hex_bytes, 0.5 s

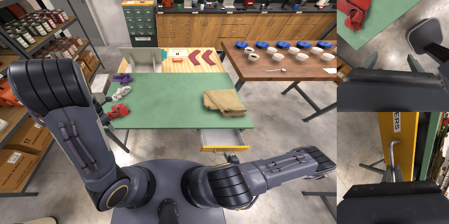R 425 867 222, -2 56 83, -1 -83 56, 10. L -362 590 322, 0 100 0, 78 0 -62, 85. Base. Head 0 55. Camera 1592, 0 82 57, 100 0 0

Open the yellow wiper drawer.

8047356DB800800800FFC800800800800800800398800800800800800
